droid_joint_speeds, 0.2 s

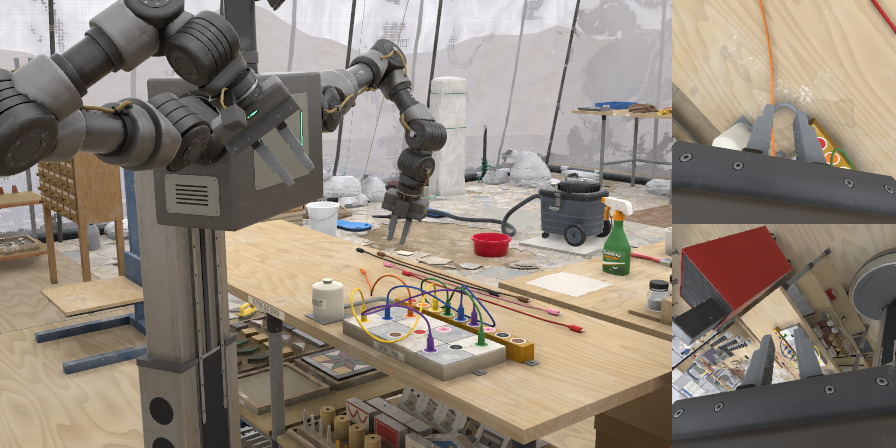R joints 146 85 -96 138 -79 36 34, 358 -362 501, 37 47 -80, -70 -42 -57, 24. L joints 4 108 -51 126 -58 -6 28, 142 580 178, -28 6 -96, 96 7 -28, 24. Torso joints 911. Base. Camera 882 -1325 659, -42 88 -21, 90 43 -2

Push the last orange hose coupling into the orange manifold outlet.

[0.00, -0.01, 0.00, 0.00, 0.01, 0.00, 0.00, 0.78, -0.19, 0.05, -0.31, 0.00, -0.04, -0.78, 0.50, 0.78, 0.000, 0.000, 0.000, 0.00]
